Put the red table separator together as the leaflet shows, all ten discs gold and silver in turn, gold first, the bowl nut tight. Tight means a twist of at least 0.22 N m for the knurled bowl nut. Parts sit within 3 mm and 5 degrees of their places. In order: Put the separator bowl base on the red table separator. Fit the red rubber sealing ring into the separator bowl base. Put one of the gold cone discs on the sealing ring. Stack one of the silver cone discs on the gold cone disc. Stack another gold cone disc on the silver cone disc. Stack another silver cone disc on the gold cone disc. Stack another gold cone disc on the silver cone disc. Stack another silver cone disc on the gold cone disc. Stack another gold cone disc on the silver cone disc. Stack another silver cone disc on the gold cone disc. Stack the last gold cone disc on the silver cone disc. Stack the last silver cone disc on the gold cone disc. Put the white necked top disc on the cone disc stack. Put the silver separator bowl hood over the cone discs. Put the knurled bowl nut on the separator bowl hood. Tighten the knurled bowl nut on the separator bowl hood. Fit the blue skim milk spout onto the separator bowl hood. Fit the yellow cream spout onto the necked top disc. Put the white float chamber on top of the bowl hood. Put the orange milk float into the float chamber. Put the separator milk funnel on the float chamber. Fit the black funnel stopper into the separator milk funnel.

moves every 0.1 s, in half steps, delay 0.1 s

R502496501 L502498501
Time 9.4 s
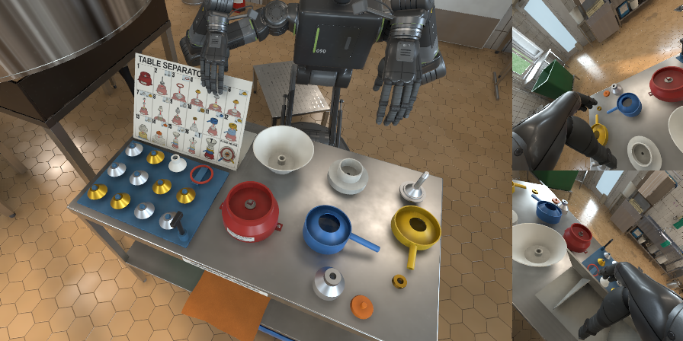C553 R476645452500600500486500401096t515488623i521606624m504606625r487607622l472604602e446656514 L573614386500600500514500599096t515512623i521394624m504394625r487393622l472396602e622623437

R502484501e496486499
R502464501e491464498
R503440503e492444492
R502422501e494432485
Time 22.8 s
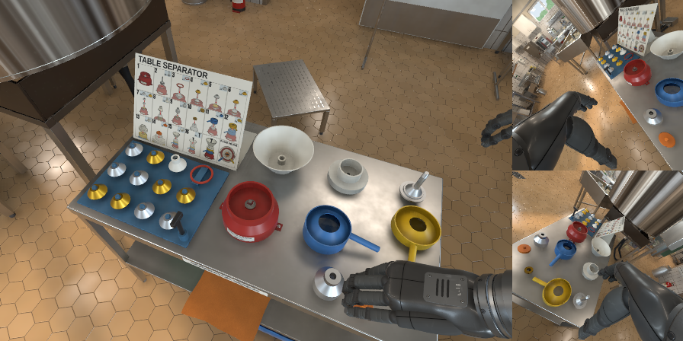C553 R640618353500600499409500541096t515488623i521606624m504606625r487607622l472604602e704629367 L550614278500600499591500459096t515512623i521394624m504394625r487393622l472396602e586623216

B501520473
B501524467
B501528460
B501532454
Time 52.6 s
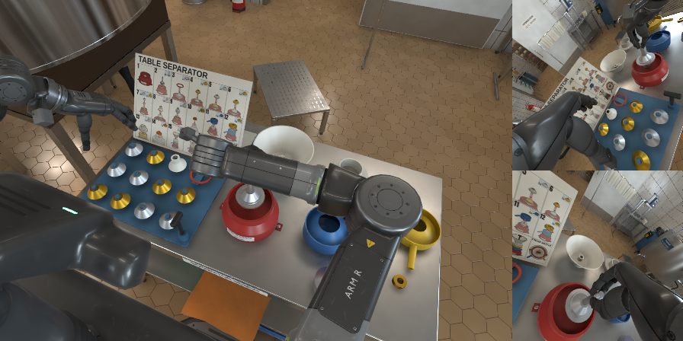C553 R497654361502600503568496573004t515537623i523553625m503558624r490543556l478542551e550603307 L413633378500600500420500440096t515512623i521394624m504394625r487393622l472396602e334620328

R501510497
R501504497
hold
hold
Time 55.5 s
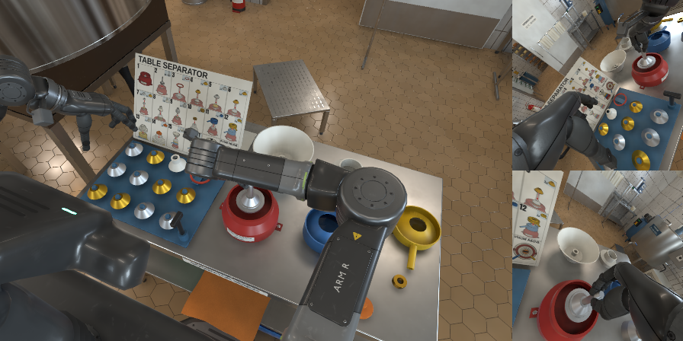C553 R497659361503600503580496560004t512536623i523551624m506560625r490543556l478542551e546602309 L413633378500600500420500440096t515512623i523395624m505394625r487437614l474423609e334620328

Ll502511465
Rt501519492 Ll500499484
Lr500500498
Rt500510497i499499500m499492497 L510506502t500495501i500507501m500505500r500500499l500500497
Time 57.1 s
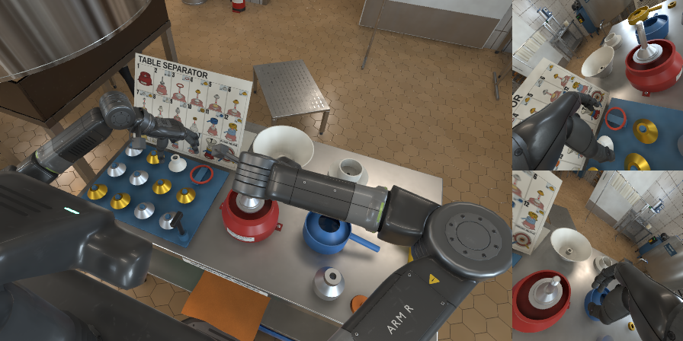C553 R517650347502600503558497581026t515527624i524567625m507567625r490541564l478540557e567593288 L447670394500600500409500457087t515504625i524402626m506402626r490460566l479461560e361646346

R589506434498460501500 L551572524500508500500
R589506434498462501500r500500501 L538566517500506500500
R589506434498462501500 L520554507
R589506434498460501500 L504536500
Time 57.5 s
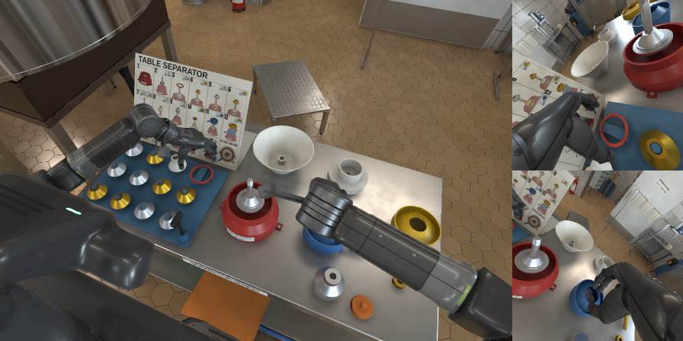C553 R536652333501600502533498595026t515526624i524567625m507567625r490541565l479540559e583600257 L457684399500600499407499463087t515505624i524402626m506402626r490460566l479461560e372652348

R589506434497460499500 L497516499
R590506436499460498500 L500502500502500499500
R589508438500462500500 L500498500
R575506446498466501500
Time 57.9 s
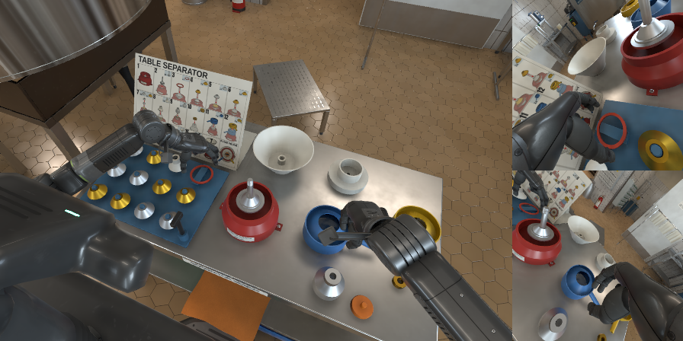C553 R553653321500600501507499600026t515526624i524567625m507567625r490541566l479540559e585608225 L457688399500600500407500463087t515505624i524402626m506402626r490460566l479461560e373654347

R553504460497476499500
R532500478499484498500
R511498491
R501498497
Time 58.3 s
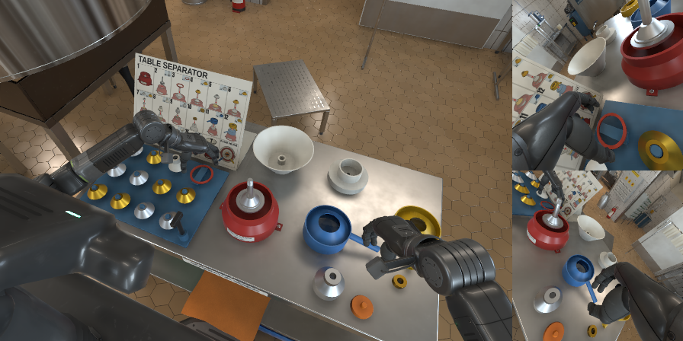C553 R565654312500600501488499599026t515526624i524567625m507567625r490541566l479540559e582611212 L457688399500600501407500463087t515505624i524402626m506402626r490460566l479461560e373654347

hold
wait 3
R494500502 L498498501
hold
hold
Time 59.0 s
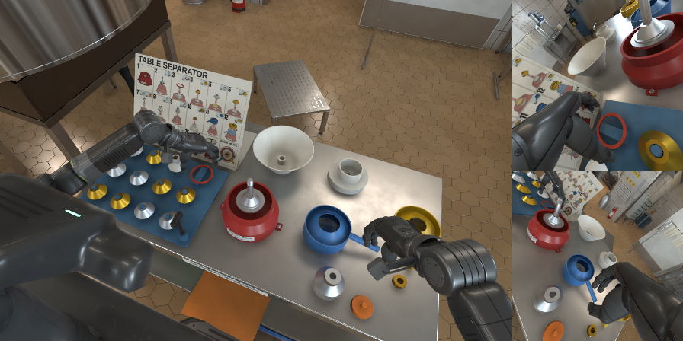C553 R565655312500600501488499599026t515526624i524567625m507567625r490541566l479540559e582611212 L457688399500600501407500463087t515505624i524402626m506402626r490460566l479461560e373654347

L497498499
hold
L497500499
L500512500
L500524500
L501534497
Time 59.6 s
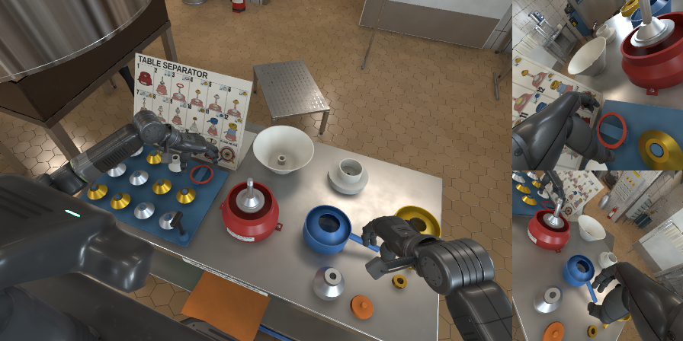C553 R565655312500600501488499599026t515526624i524567625m507567625r490541566l479540559e582611212 L457689399500600501407500463087t515505624i524402626m506402626r490460566l479461560e373655346

L499536498
L499532498
L500524500
L499514498
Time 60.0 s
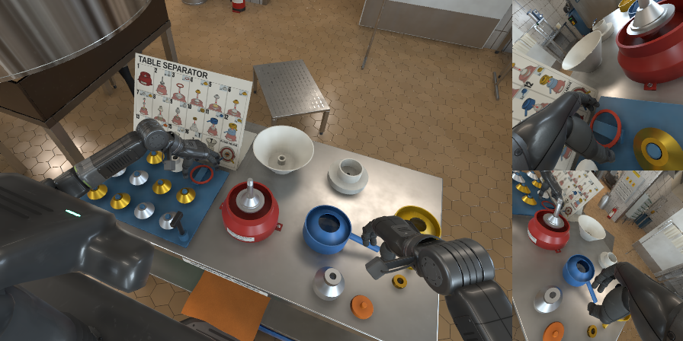C553 R565655312500600501488499599026t515526624i524567625m507567625r490541566l479540559e582611212 L457695399500600500407500463087t515505624i524402626m506402626r490460566l479461560e373657345

hold
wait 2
Lt500495500i500504500m500505500
hold
Lt500495500i500504500m500505500
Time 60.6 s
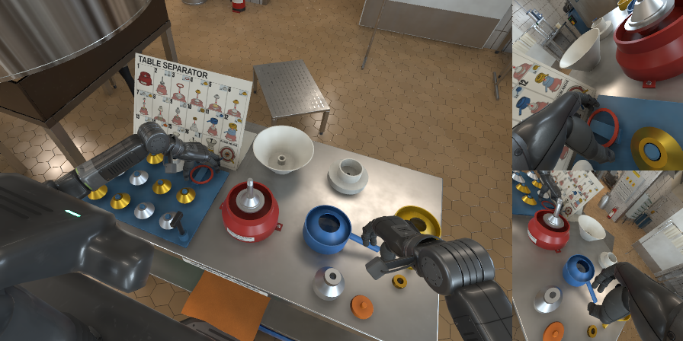C553 R565655312500600501488499599026t515526624i524567625m507567625r490541566l479540559e582611212 L458698398500600500407500463085t515503624i524403626m506404626r490460566l479461560e374658344

Lt500496500i500504500m500503500
Lt500499500i500499500m500501500
Lt500499500i500499500r500500499l500500499
hold
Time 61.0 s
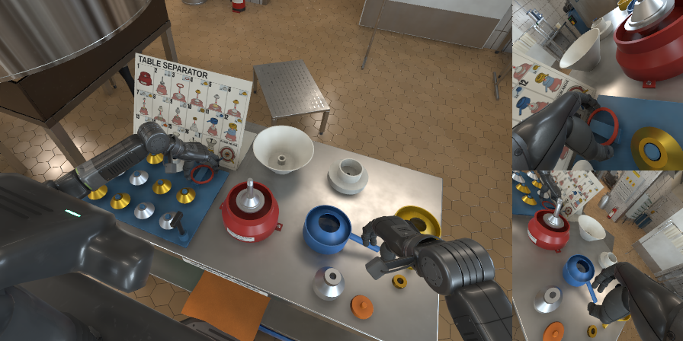C553 R565655312500600501488499599026t515526624i524567625m507567625r490541566l479540559e582611212 L458698398500600500407500463075t515498624i524408626m506408626r490460566l479461560e374658344

Lt500499500i500501500m501501500
hold
Lr500500499l500500499
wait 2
L500474500
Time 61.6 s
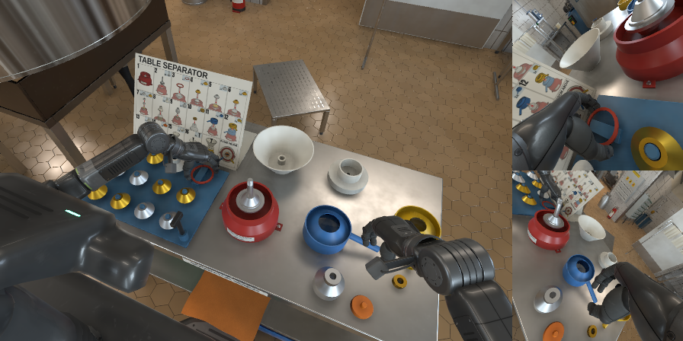C553 R565655312500600501488499599026t515526624i524567625m507567625r490541566l479540559e582611212 L458698398500600500407500463074t515497624i524407626m507409626r490460565l478461558e374658344

L503448497
L513426486
L528418473
L542416460
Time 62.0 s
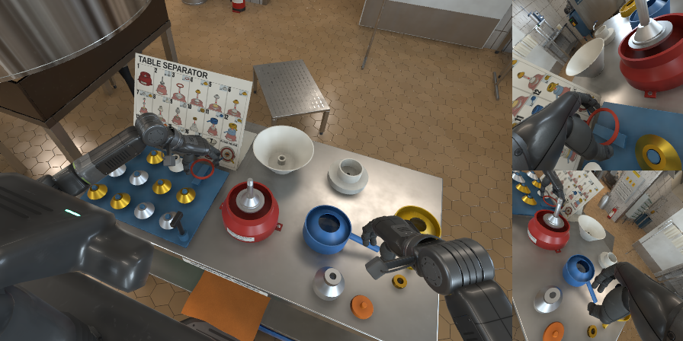C553 R565655313500600501488500599026t515526624i524567625m507567625r490541566l479540559e582611212 L460687396500600501407500463074t515497624i524407626m507409626r490460565l478461558e374655346

L553422451
L558424447
L559424445
L557424445
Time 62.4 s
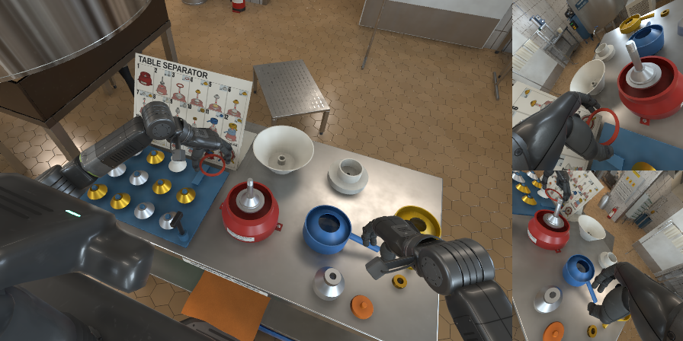C553 R565655312500600500488500599026t515526624i524567625m507567625r490541566l479540559e582611212 L471670386500600501407500463074t515497624i524407626m507409626r490460565l478461558e380652351

L557426445
L559428445
L562434441497500499500
L567450437
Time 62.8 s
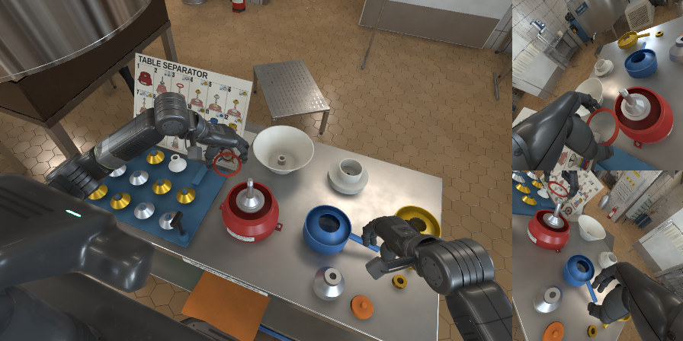C553 R565655312500600500488500599026t515526624i524567625m507567625r490541566l479540559e582611212 L484655374500600501407500462074t515497624i524407626m507409626r490460565l478461558e393647356

L568472436e571480509
L554496449
L533510466
L514512483
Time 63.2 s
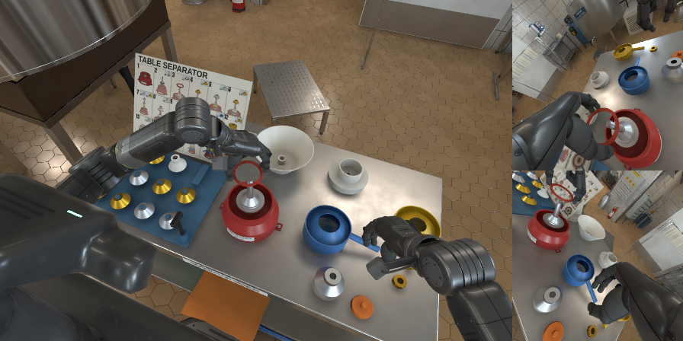C553 R565655312500600501488499599026t515526624i524567625m507567625r490541566l479540559e582611212 L496650363500600500407500462074t515497624i524407626m507409626r490460565l478461558e407643358

hold
hold
hold
L496500500497500497500
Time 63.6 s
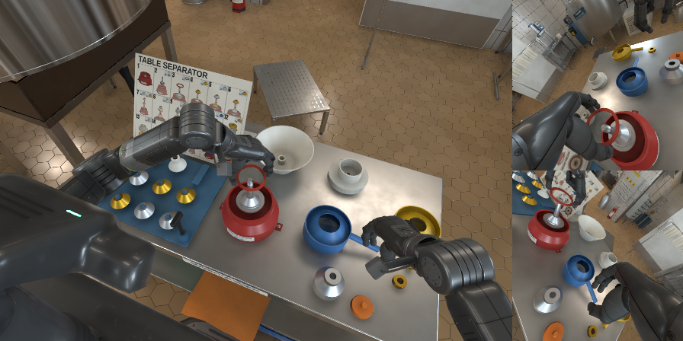C553 R565655313500600500488500599026t515526624i524567625m507567625r490541566l479540559e582611212 L498652361500600500407500462074t515497624i524407626m507409626r490460565l478461558e409645358

L494500501493500494500
L493500503490500491500
L493500503487500490500
L492502501488500492500
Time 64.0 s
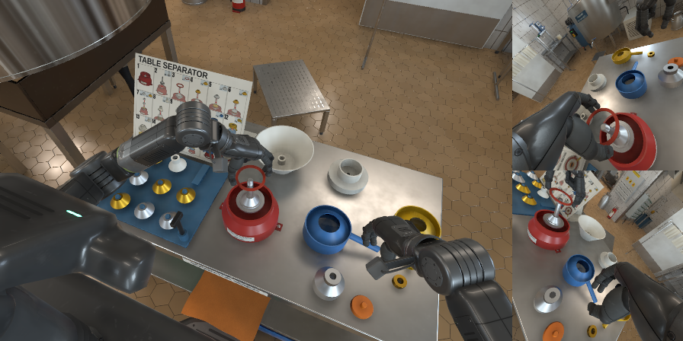C553 R565655312500600501488499599026t515526624i524567625m507567625r490541566l479540559e582611212 L498652362504600494407502462074t515497624i524407626m507409626r490460565l478461558e407646357

L494504501493500494500
L497518499
L497532499
L497542499
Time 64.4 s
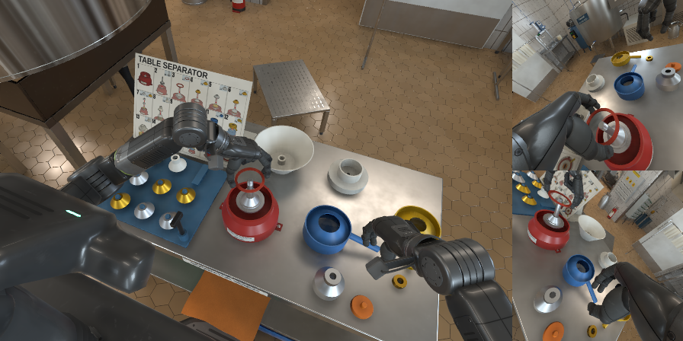C553 R565655312500600501488499599026t515526624i524567625m507567625r490541566l479540559e582611212 L497655361508599489407503462074t515497624i524407626m507409626r490460565l478461558e405649356

L497548499
L498552501
L498552501
L498550501
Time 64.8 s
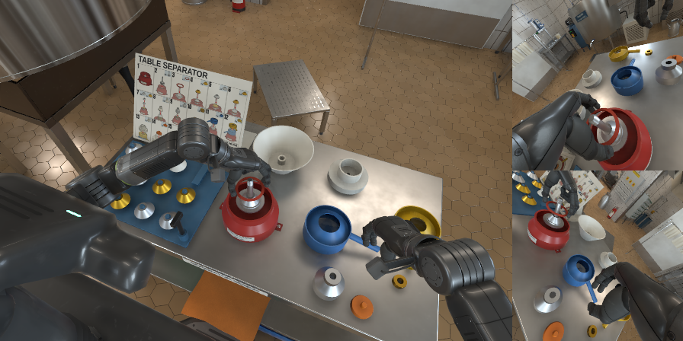C553 R565655312500600501488499599026t515526624i524567625m507567625r490541566l479540559e582611212 L497666362508599489407503462075t515498624i524407626m507409626r490460565l478461558e402654353

L497546499
L497536499
L497522499
hold
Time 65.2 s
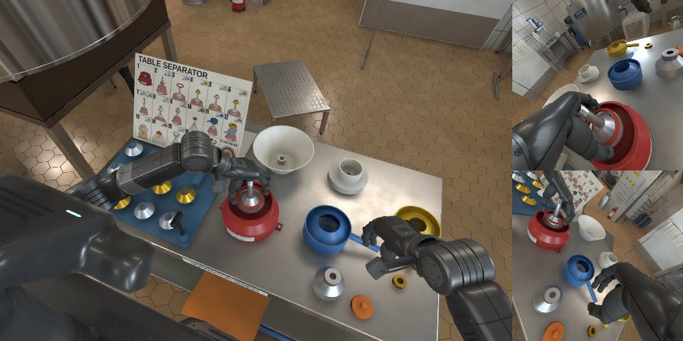C553 R565655312500600501488499599026t515526624i524567625m507567625r490541566l479540559e582611212 L497675361508599489407503462075t515498624i524407626m507409626r490460565l478461558e400659350

L497502499
hold
hold
hold
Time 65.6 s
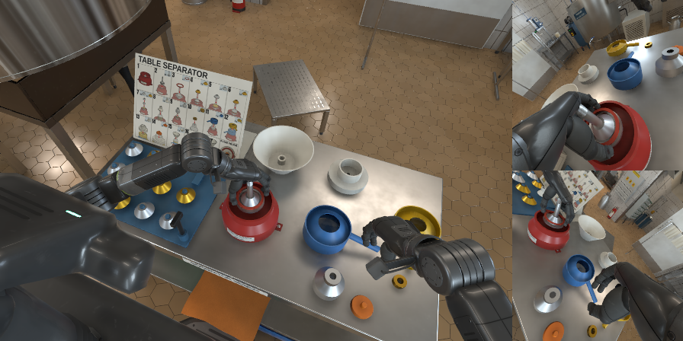C553 R565655312500600501488499599026t515526624i524567625m507567625r490541566l479540559e582611212 L497676362508599490407503462075t515498624i524407626m507409626r490460565l478461558e399659350

hold
Lt500501500i500499500m500499500
Lt500502500i500498500m500498500
Lt500503500i500497500m500497500
Lt500505500i500496500m500495500
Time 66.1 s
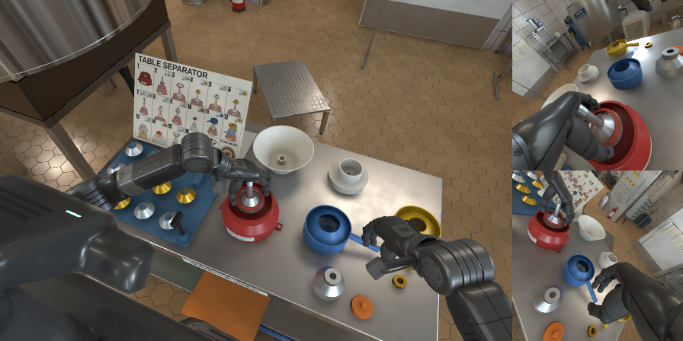C553 R565655312500600501488499599026t515526624i524567625m507567625r490541566l479540559e582611212 L497676362508599490407503462076t515498624i524406626m507408626r490460565l478461558e399659350

Lr500500501l500500501
Li500499500
L497488499t500501500
L497464499
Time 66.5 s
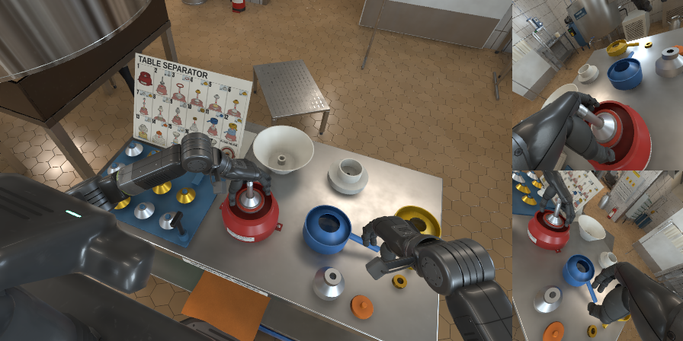C553 R565655312500600501488499599026t515526624i524567625m507567625r490541566l479540559e582611212 L497676362508599490407503462086t515503624i524402626m507403626r490460565l478461559e399659350

L498434501
L498414501
L492410501
L480408504501500502500
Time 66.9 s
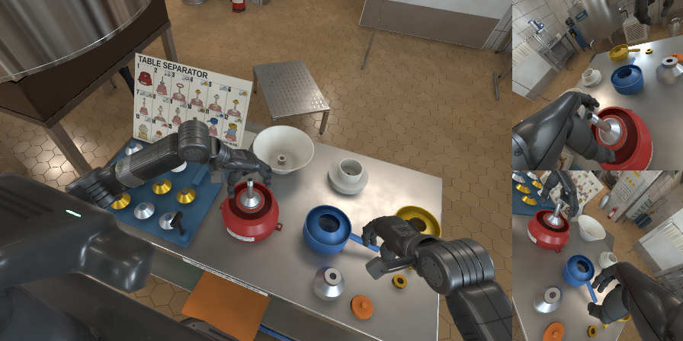C553 R565655313500600501488499599026t515526624i524567625m507567625r490541566l479540559e582611212 L497666362508599490407503462086t515504624i524403626m507403626r490460565l478461559e402654353

L453428511502500504500
L421464523503500503500
L405510527506500504500
L409548526506500504500
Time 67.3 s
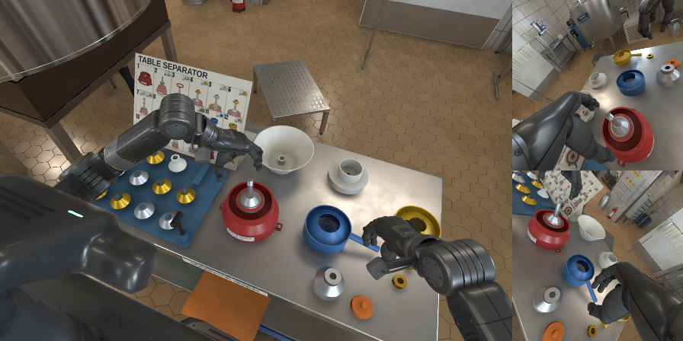C553 R565655312500600501488499599026t515526624i524567625m507567625r490541566l479540559e582611212 L488650364506599491407503462086t515504624i524403626m507403626r490460565l478461559e398647357

L417570524504500505500
L423576524503500503500
L423578524503500503500
L422578522506500504500
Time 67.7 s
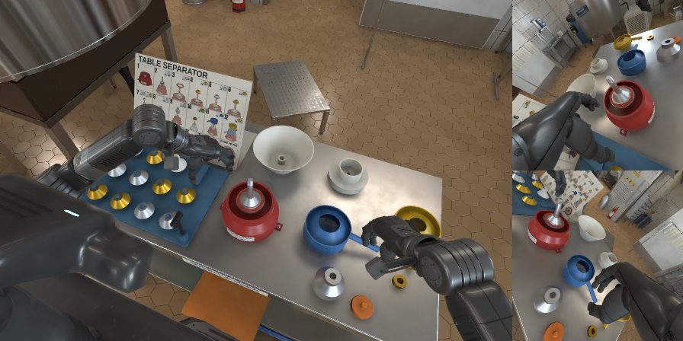C553 R565655312500600501488499599026t515526624i524567625m507567625r490541566l479540559e582611212 L470663370504600495407502462086t515504624i524403626m507403626r490460565l478461559e379652350

L422576522506500504500
L423576524506500504500
L433568522503500503500
L452548514
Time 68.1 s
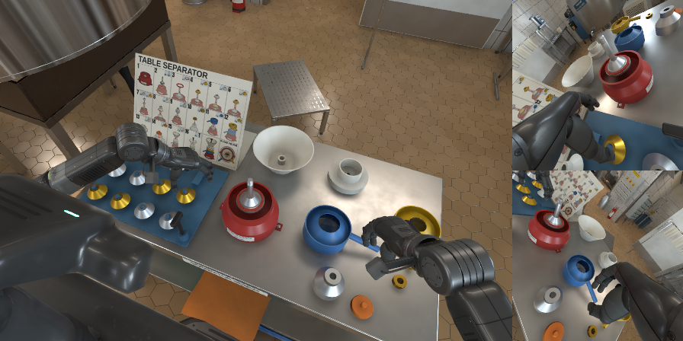C553 R565655312500600501488499599026t515526624i524567625m507567625r490541566l479540559e582611212 L456678375501600499407501462086t515504624i524403626m507403626r490460565l478461559e362654340

L473526507503500501500
R500498500 L489512505
L498502501
hold
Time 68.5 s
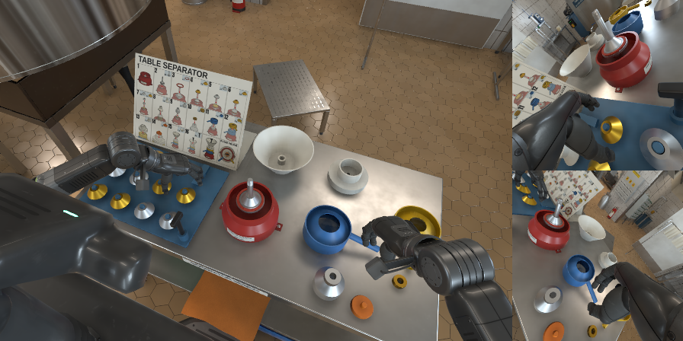C553 R565655312500600501488499599026t515526624i524567625m507567625r490541566l479540559e582611212 L447687378500600501407500462086t515504624i524403626m507403626r490460565l478461559e356654336

hold
L502520499498500501500t500495500i500504500m499505500
L504540498
L504548498t500495500i500503500m500505500
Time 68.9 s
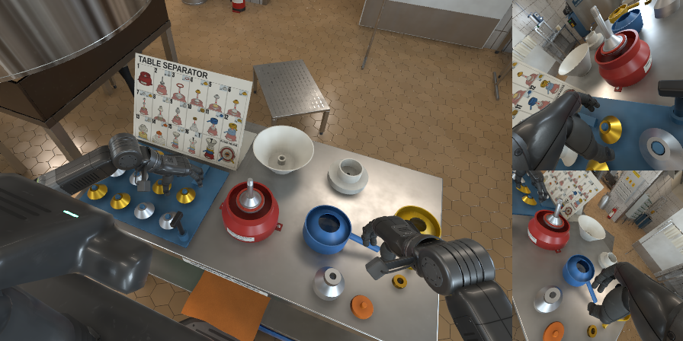C553 R565655312500600501488499599026t515526624i524567625m507567625r490541566l479540559e582611212 L447690377500600500407500462080t515501625i524405626m506406626r490460565l478461559e356654336

L500540500t500496500i500503500m500504500
L500524500i500503500
Lt500498500i500503500m500502500
Li500499500l501500500
